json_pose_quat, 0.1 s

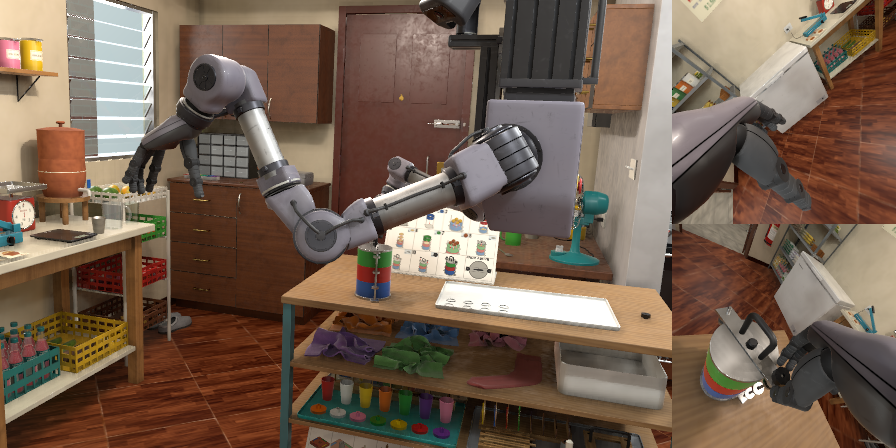R 522 -559 970, 0 -1 -100, 70 71 -1, 30, tips 14 24 124, 22 69 125, 5 70 125, -11 40 59, -27 39 54. L 592 424 1214, 0 0 -100, -100 0 0, 96, tips 15 12 123, 26 -105 124, 5 -106 125, -16 -106 122, -40 -102 103. Base. Camera -90 1324 1357, 36 -91 -18, -93 -38 4
{"right": {"position": [0.522, -0.559, 0.970], "rotation": [0.003, 0.378, 0.926, -0.006], "gripper": 0.030, "thumb": [0.014, 0.024, 0.124], "index": [0.022, 0.069, 0.125], "middle": [0.005, 0.070, 0.125], "ring": [-0.011, 0.040, 0.059], "little": [-0.027, 0.039, 0.054]}, "left": {"position": [0.592, 0.424, 1.214], "rotation": [0.000, -0.707, 0.707, 0.000], "gripper": 0.096, "thumb": [0.015, 0.012, 0.123], "index": [0.026, -0.105, 0.124], "middle": [0.005, -0.106, 0.125], "ring": [-0.016, -0.106, 0.122], "little": [-0.040, -0.102, 0.103]}, "base": [0.000, 0.000, 0.000]}

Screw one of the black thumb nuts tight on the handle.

{"right": {"position": [0.523, -0.557, 0.971], "rotation": [0.001, 0.237, 0.972, 0.000], "thumb": [0.015, 0.024, 0.124], "index": [0.022, 0.070, 0.125], "middle": [0.005, 0.070, 0.126], "ring": [-0.012, 0.040, 0.065], "little": [-0.027, 0.038, 0.059]}, "left": {"position": [0.592, 0.425, 1.214]}}
